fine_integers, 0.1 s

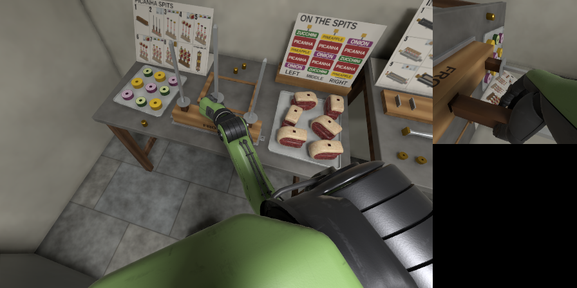R 565 -222 166, 68 -60 -43, 66 75 1, 20, tips 16 28 124, 25 63 126, 6 63 125, -10 43 56. Base. Camera 111 -27 712, 46 -20 -87, -40 -92 0
56515,-22169,16597,7295,19147,-4506,2009,1633,2827,12418,2451,6325,12564,645,6348,12527,-1008,4322,5581,0,0,0

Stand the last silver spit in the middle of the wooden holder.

56558,-22087,15787,7285,19145,-4485,514,1817,5623,11324,2162,4905,12050,556,4949,11927,-1007,4330,5584,6,0,-1
